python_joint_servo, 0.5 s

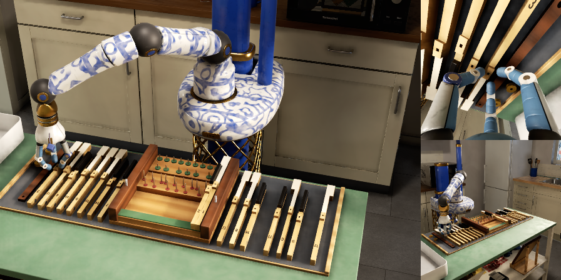R joints 20 62 -41 71 41 62 26, 492 -387 50, -1 0 -100, -1 -100 0, 25, tips 0 -21 147, 18 10 147, -17 10 147. Torso joints 518. Base. Camera 1909 507 1197, -80 -23 -55, -27 96 1
arm.servo_j([0.343, 1.086, -0.722, 1.237, 0.719, 1.077, 0.454])
arm.gripper.move(0.025)
arm.move_thumb(0.000, -0.021, 0.147)
arm.move_index(0.018, 0.010, 0.147)
arm.move_middle(-0.017, 0.010, 0.147)
torso.move(0.518)
base.move(0.000, 0.000, 0.000)

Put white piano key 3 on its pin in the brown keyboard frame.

arm.servo_j([0.346, 1.103, -0.710, 1.237, 0.727, 1.057, 0.452])
arm.gripper.move(0.023)
arm.move_thumb(0.000, -0.018, 0.147)
arm.move_index(0.016, 0.009, 0.147)
arm.move_middle(-0.016, 0.009, 0.147)
